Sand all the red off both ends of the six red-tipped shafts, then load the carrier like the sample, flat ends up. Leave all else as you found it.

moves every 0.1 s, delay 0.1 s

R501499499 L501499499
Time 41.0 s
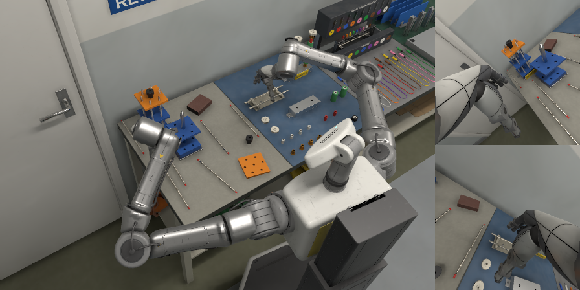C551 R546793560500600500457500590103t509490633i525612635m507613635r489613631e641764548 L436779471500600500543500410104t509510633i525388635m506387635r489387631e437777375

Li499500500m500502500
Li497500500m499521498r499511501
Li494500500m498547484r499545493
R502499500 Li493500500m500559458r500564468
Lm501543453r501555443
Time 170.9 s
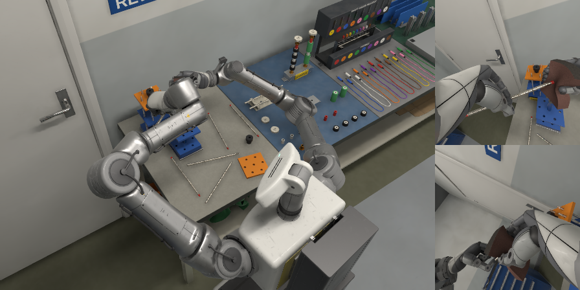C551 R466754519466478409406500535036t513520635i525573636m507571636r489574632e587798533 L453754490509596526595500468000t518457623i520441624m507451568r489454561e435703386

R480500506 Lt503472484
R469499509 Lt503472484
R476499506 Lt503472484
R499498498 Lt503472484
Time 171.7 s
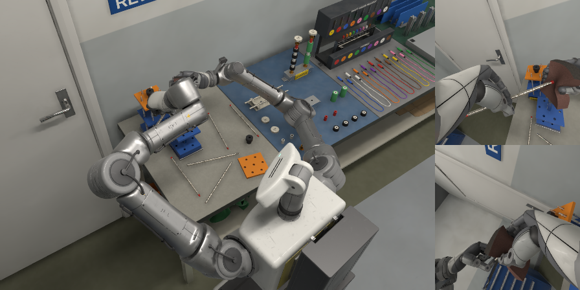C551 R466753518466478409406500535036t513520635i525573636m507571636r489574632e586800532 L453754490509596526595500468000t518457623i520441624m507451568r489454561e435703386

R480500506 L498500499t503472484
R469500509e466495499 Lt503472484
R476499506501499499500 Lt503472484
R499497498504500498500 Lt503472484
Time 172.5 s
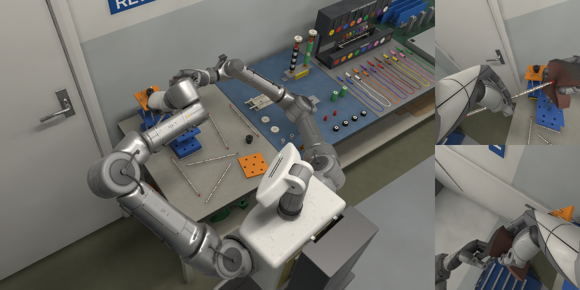C551 R464754519465489407406500535036t513520635i525573636m507571636r489574632e584794533 L452754490509596526595500468000t518457623i520441624m507451568r489454561e435702386

R480496504515499494500 Lt503472484
R469498508510499496500 Lt503472484
R475498506505500498500 Lt503472484
R498499499 Lt503472484
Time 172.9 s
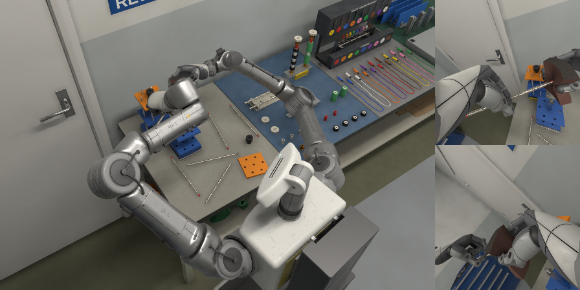C551 R458754520466510406406500534036t513520635i525573636m507571636r489574632e576784534 L452754490509596526595500469000t518457623i519441624m507451568r489454561e435703386

R520498491e520498502 Lt503472483
R531499488 Lt503472483
R524498490 Lt503472483
R501499498 Lt503472484
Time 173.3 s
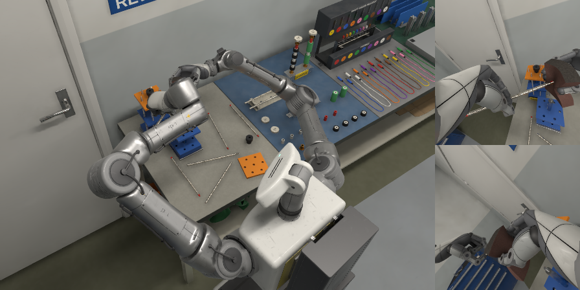C551 R464753518466511407406500535036t513520635i525573636m507571636r489574632e584784535 L452754490509596526595500468000t518457623i520441624m507451568r489454561e435703386

R480499505 Lt503472484
R469500508 Lt503472484
R476500506 Lt503472484
R499498499 Lt503472484
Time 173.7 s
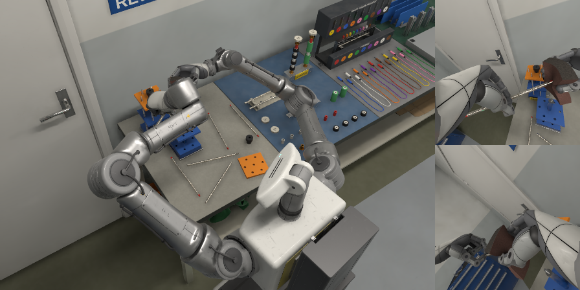C551 R458754520466511406406500534036t513520635i525573636m507571636r489574632e576784535 L452755490509596526595500469000t518457623i519441624m507451568r489454561e435703386

R520498491 Lt503472483
R531498487 Lt503472483
R524499490 Lt503472483
R502500498 Lt503472483
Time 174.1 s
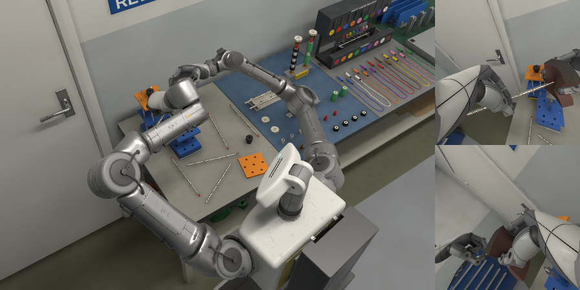C551 R465753518465511407406500535036t513520635i525573636m507571636r489574632e586785535 L453754490509596526595500468000t518457623i520441624m507451568r489454561e435703386

R485499508499499500500 Lt503472483i506526480
R489500517495499502500 Lt503472484
R502501522491500503500e493512498 Lt503472484
R509503521489501504500e500515498 Lt503472484
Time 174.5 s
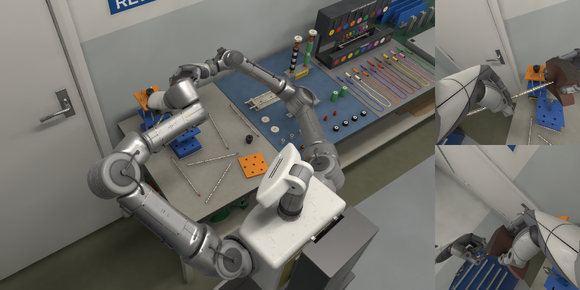C551 R462753522466506406406500534036t513520635i525573636m507571636r489574632e581788535 L451755490509596526595500468000t518457623i519441624m507451568r489454561e435703386

R508502514491500504500 Lt503472484
R503502506494500502500 Lt503472484
R500500501498500501500 Lt503472484
Lt503472484
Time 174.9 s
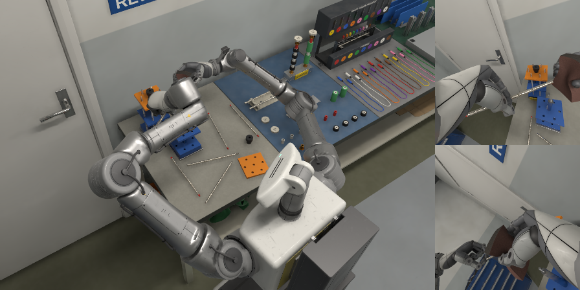C551 R465754528466494406406500534036t513520635i525573636m507571636r489574632e582791534 L452754490509596526595500468000t518457623i519441624m507451568r489454561e435703386

Lt503472484
Lt503472484
Lt503472484
R500498498 L500499498t503472484
R499498497 Lt503472484
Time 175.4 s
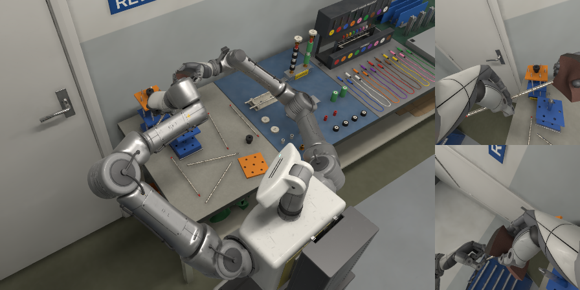C551 R465754528466494406406500534036t513520635i525573636m507571636r489574632e582791534 L452754490509596526595500468000t518457623i519441624m507451568r489454561e435703386

Lt503472484
R500499498 Lt503472484
Lt503472484
Lt503472484
R499503496497500501500 Lt503472484
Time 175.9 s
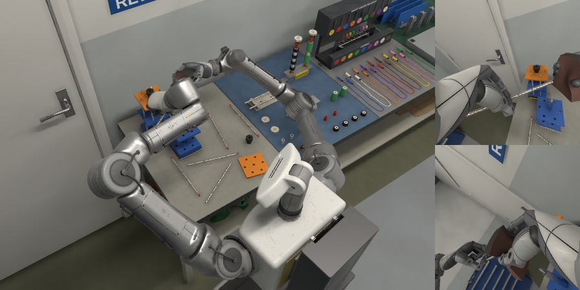C551 R465754528466494406406500534036t513520635i525573636m507571636r489574632e581791534 L452754490509596526595500468000t518457623i519441624m507451568r489454561e435703386

R498509492493500502500 Lt503472484
R498508492496500501500 L500499498501506502500t503472484
R499499495503500499500 L500499498502514504500t503472484
R499489496511500497500 L499499498503523506500t503472484
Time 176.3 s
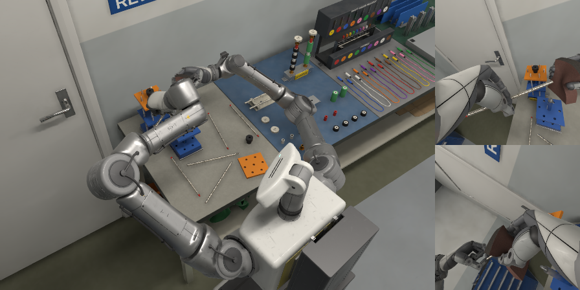C551 R464756526466490407406500534036t513520635i525573636m507571636r489574632e582794533 L452754490508596526592503460000t518457623i519441624m507451568r489454561e433704384

R499486494515500495500 L499499498503530508500t503472484
R499484494517500493500 L499499498503535509500t503472484e478519478
R499483496519500492500 L500499498504538510500t503472484
R500481497519500493500 L500499498504540510500t503472484
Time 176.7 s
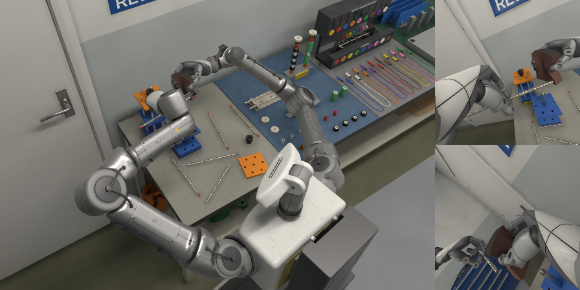C551 R464752524466511407406500534036t513520635i525573636m507571636r489574632e581785535 L452754490508596526568513428000t518457623i519441624m507451567r489454561e427709378

R500481497519501493500 L500499498504540510500t503472484
R500481497519501493500 L500498498504540509500t503472484e486518484
R500480496520500493500 L500498498505540509500t503472484
R500480495519500493500 L500498499505540510500t503472484
